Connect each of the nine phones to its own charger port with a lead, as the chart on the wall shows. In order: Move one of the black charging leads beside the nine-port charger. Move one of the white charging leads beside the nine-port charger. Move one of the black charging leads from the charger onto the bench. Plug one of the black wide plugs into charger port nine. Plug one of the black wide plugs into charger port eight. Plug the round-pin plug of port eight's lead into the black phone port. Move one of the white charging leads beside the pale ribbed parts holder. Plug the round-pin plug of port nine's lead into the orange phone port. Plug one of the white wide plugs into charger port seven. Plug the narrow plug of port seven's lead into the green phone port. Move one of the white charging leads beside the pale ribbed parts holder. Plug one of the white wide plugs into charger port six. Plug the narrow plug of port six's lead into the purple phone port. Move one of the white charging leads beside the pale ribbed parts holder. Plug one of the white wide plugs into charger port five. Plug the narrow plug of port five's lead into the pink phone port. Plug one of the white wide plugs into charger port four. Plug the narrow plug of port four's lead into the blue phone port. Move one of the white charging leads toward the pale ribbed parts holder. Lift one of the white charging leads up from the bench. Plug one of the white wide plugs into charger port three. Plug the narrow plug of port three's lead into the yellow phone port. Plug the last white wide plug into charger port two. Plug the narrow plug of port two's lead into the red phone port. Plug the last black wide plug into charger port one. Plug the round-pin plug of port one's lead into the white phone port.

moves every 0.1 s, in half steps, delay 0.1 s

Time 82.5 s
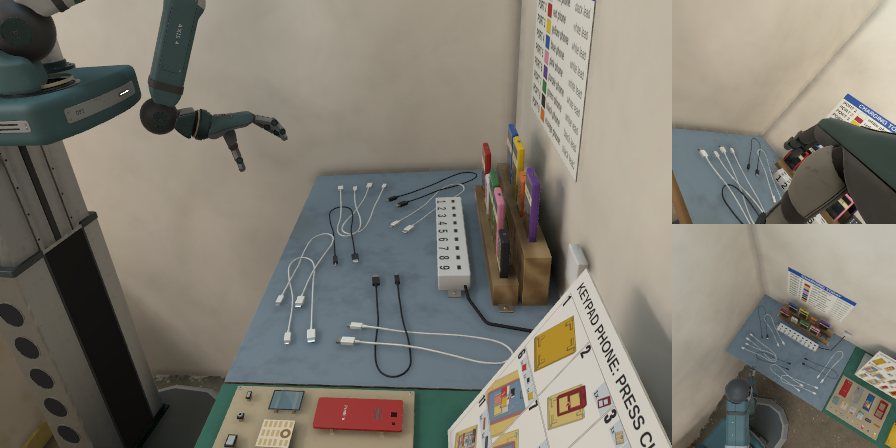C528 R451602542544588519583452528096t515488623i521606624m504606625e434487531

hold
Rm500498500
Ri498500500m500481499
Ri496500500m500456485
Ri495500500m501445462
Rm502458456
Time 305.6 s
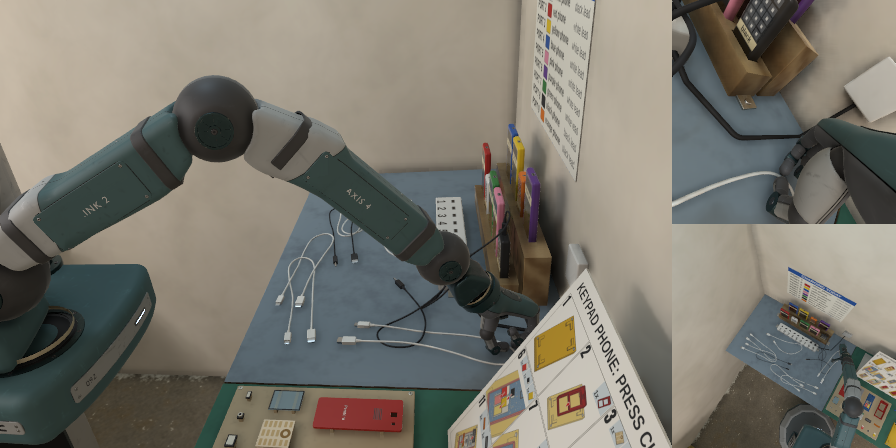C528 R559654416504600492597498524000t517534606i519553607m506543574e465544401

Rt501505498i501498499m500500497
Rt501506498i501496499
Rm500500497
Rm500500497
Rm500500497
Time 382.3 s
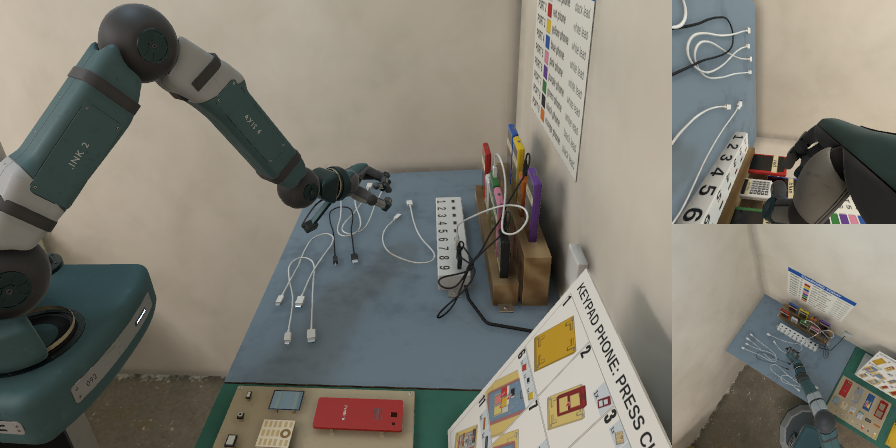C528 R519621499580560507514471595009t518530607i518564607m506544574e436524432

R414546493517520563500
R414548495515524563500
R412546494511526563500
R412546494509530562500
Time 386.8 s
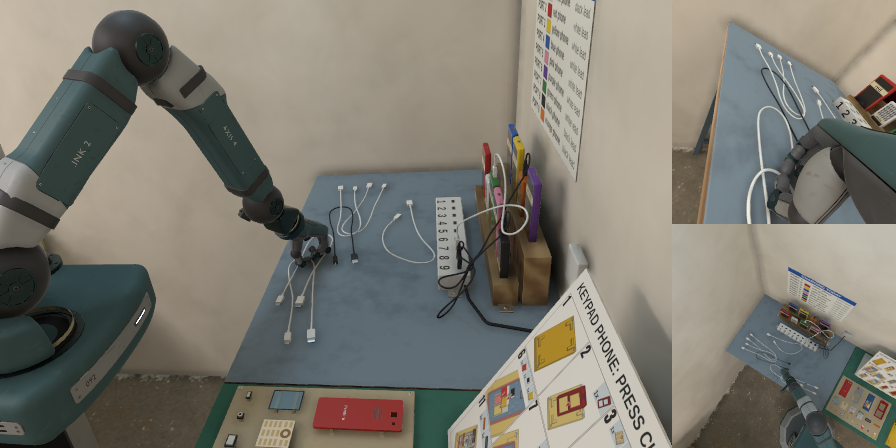C528 R475655499494600508574499567000t518537605i519552606m506543574e431527441

Rt500503500i500499500m500500497
Rt500505499i500498499
Rm500500497
Rm500500497
Rm500500497
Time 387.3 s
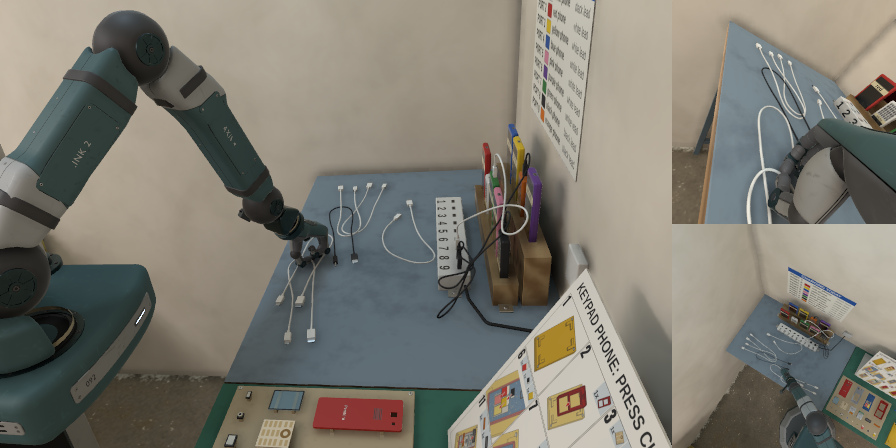C528 R475655499494600507574499567000t518538604i519552605m506544572e431527441

hold
Rm500500497
hold
Rm500500497
R497510497
R497504497m500500497
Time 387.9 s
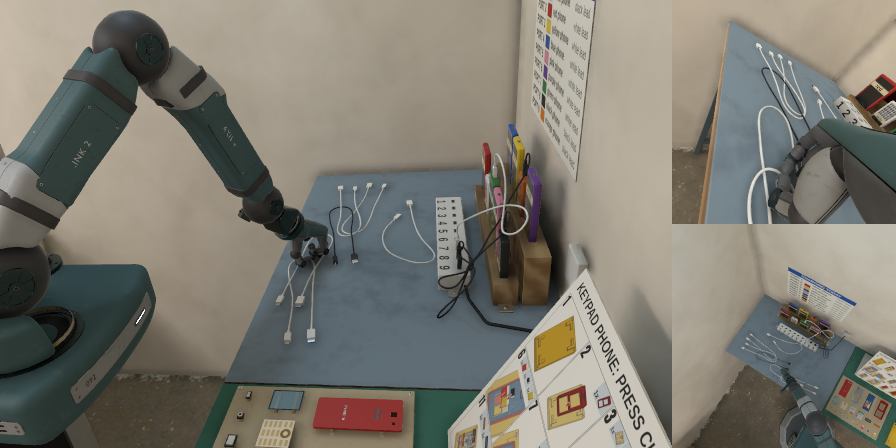C528 R475655499494600507574499567000t518538604i519552605m507544566e431527441

R497496497
R499490497m500501498
R499482497t501504499i501496499
R500478496m500501499
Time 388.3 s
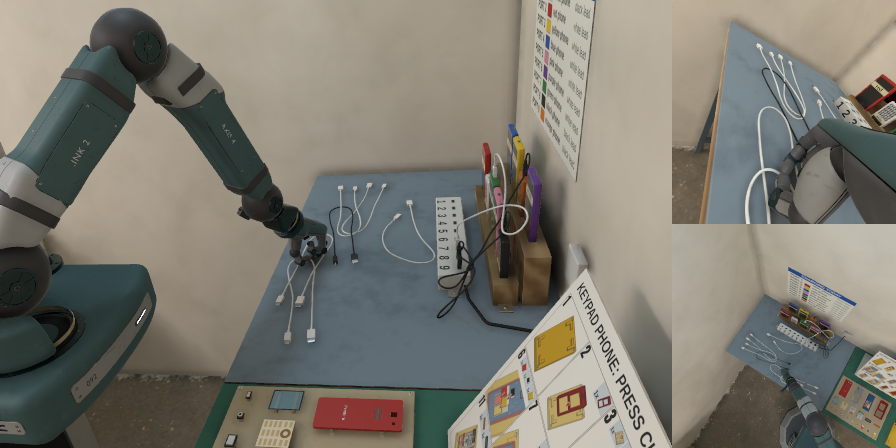C528 R475654499494600507574500568000t518538605i519552606m507544563e431526440

R503468488500502500500
R505454478500504500500i500496498
R503442471500504500500t500505498
R503436467500504500500
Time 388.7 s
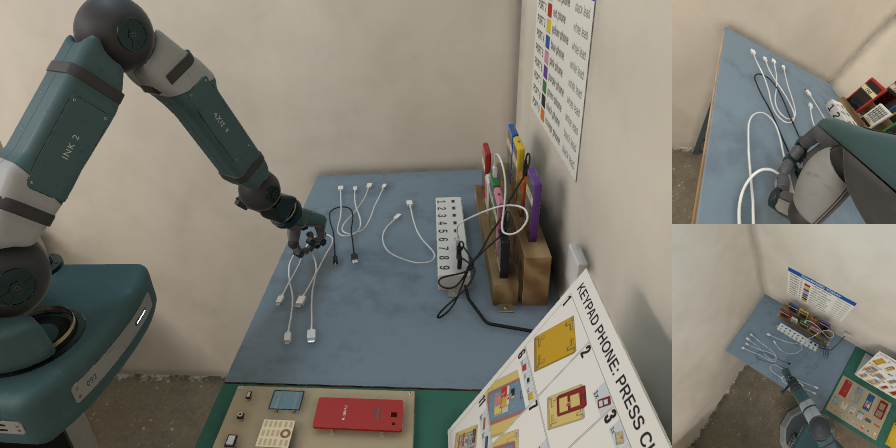C528 R475646496494600507575500566000t518539605i519551607m507545563e428521436

R503436467500506500500t501505498
R505436467499506502500i501495498
R505436467499506502500
R505436467500506500500
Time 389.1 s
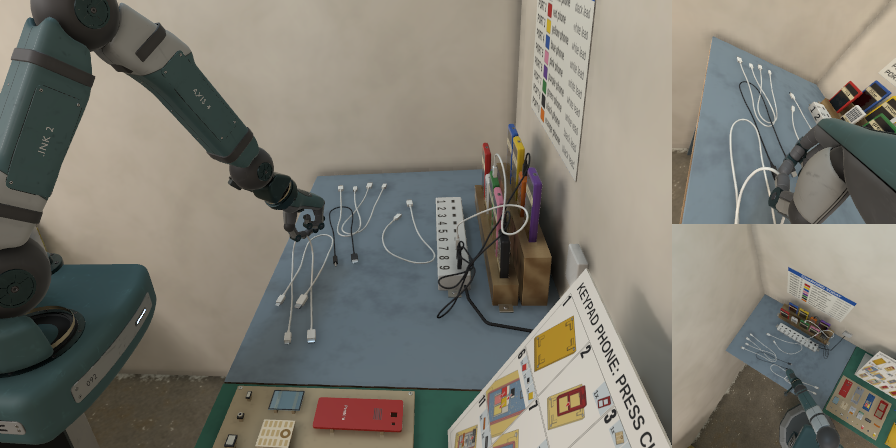C528 R476633489494600507577500563000t517539606i519551607m507545563e423512427

R505434467500504500500t501506497
R505432467498504499500
R505428467497506501500
R505422467499506502500
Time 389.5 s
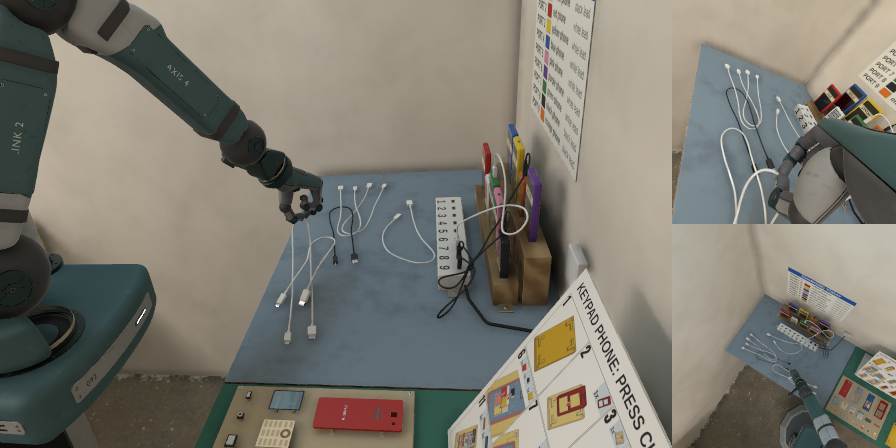C528 R477619483495600507580499560000t517539606i519551608m507545563e415505417

R505418467500506500500
R504414469500506500500
R504414469
R505414472497504501500
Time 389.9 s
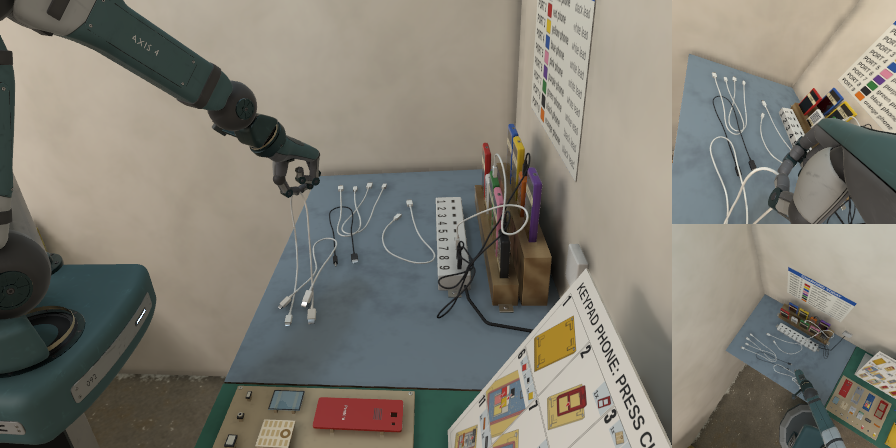C528 R477602476495600508582500557000t517539606i519551608m507545563e406500406

R505414472500506500500
R505414472500506500500
R504414469500506500500
R506414470499506502500
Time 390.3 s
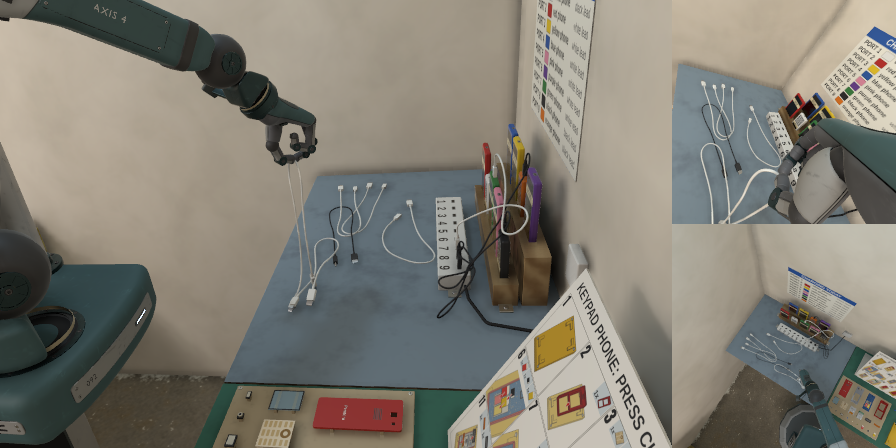C528 R478584471495600508584500554000t517539606i519551608m507545563e396497397

R505420472499506502500
R504428476500504500500
R503446482500504500500
R502474490
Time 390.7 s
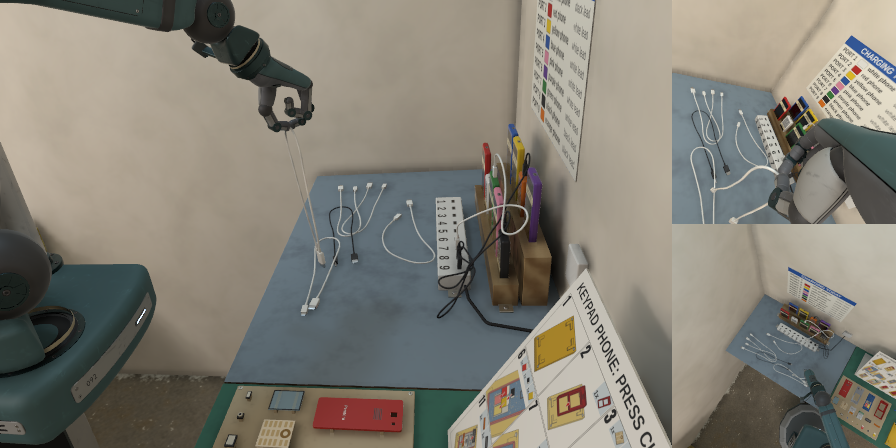C528 R478568465496600508586499550000t517539606i519551608m507545563e390497392

R502494496
hold
hold
hold
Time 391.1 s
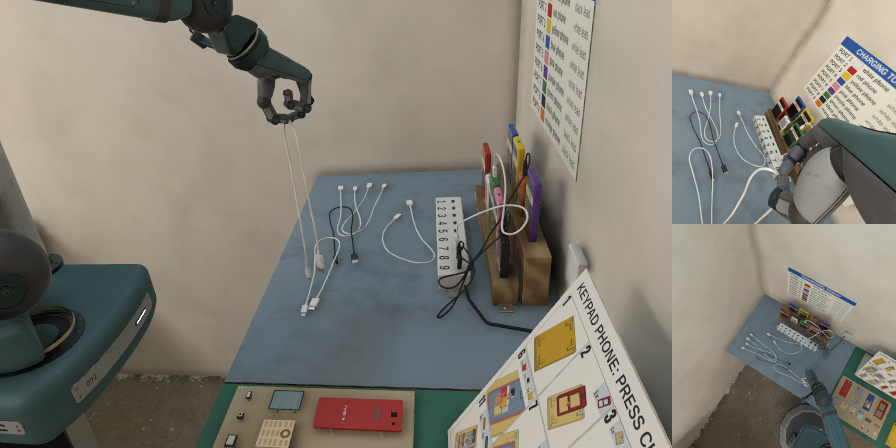C528 R478566464495600508587500550000t517539606i519551608m507545563e388497391

hold
hold
hold
hold
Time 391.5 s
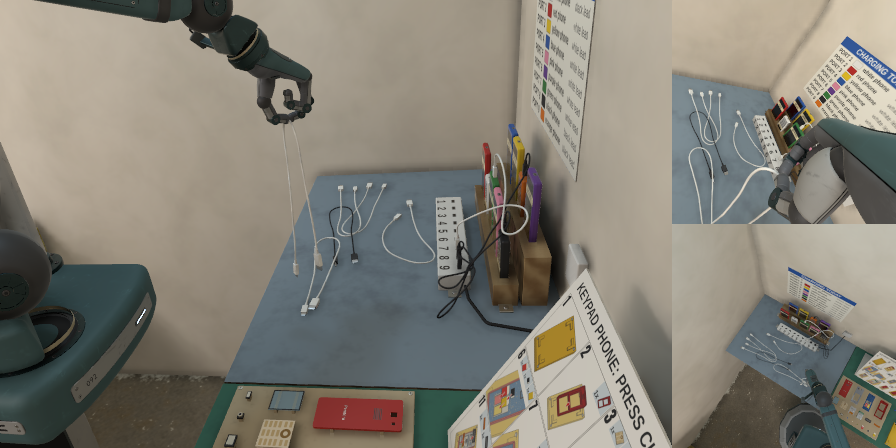C528 R479566464495600508587500550000t517539606i519551608m507545563e388497391

hold
hold
R500500500
hold
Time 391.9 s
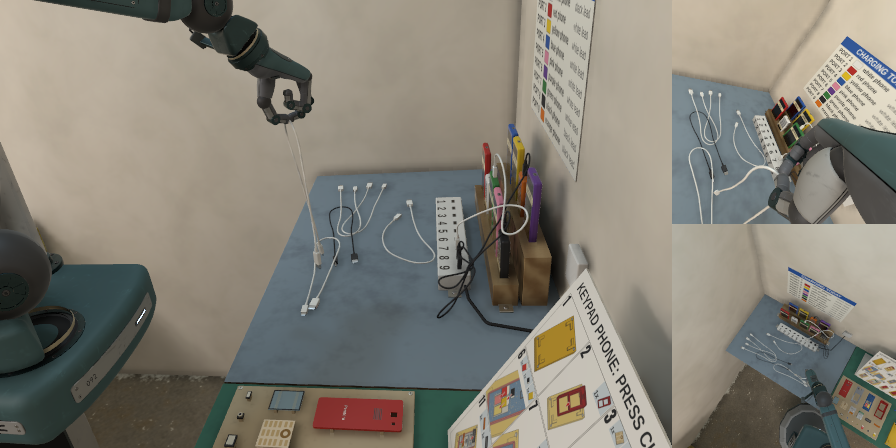C528 R479566464495600508587500550000t517539606i519551608m507545563e388497391

hold
hold
hold
hold
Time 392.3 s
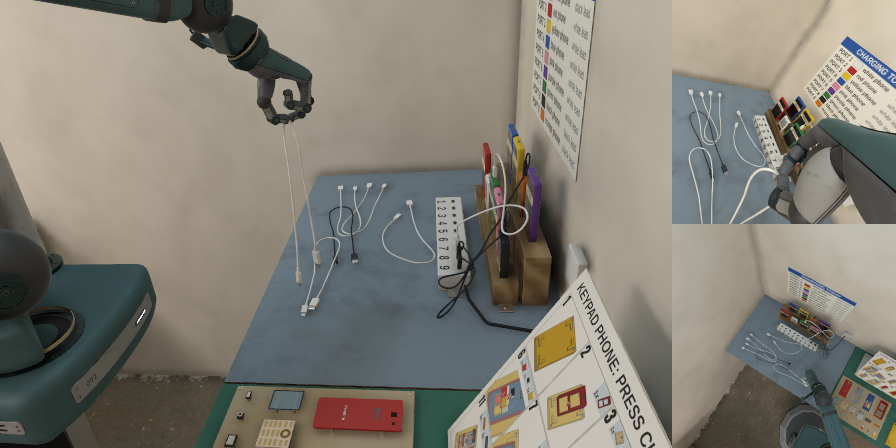C528 R479566465495600508587500550000t517539606i519551608m507545563e389497391

hold
hold
hold
hold
